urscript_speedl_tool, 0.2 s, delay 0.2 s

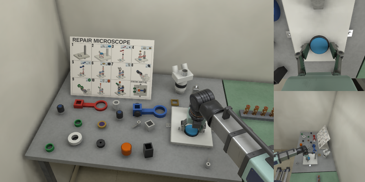R 249 853 691, 2 98 21, 99 0 -11, 65. Base. Camera 891, 0 67 74, 100 -1 0

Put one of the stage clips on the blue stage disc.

speedl(in_tool([-0.004, -0.004, -0.088, 0.01, -0.10, 0.05]), a=5)
rq_move(83)
set_base([0.000, 0.000, 0.00])
